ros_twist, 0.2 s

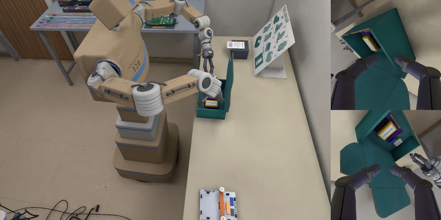R 501 -137 1026, 13 60 -79, -73 60 33, 15, tips 0 -17 145, 0 15 145. L 466 142 898, 17 -73 -66, 44 66 -61, 29, tips 0 23 145, 0 -22 146. Base. Camera 457 -879 1822, -17 60 -78, 98 17 -9

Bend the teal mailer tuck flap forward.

right_twist: {linear: {x: 0.089, y: 0.011, z: 0.088}, angular: {x: 0.45, y: -0.46, z: 0.74}}
right_gripper: {position: 0.015}
right_thumb: {thumb_x: 0.000, thumb_y: -0.006, thumb_z: 0.004}
right_index: {index_x: 0.000, index_y: 0.015, index_z: 0.008}
left_twist: {linear: {x: 0.005, y: 0.000, z: -0.007}, angular: {x: -0.09, y: 0.01, z: 0.04}}
left_gripper: {position: 0.032}
left_thumb: {thumb_x: 0.000, thumb_y: 0.000, thumb_z: 0.000}
left_index: {index_x: 0.000, index_y: 0.000, index_z: 0.000}
cmd_vel: {linear: {x: 0.000, y: 0.000}, angular: {z: 0.00}}
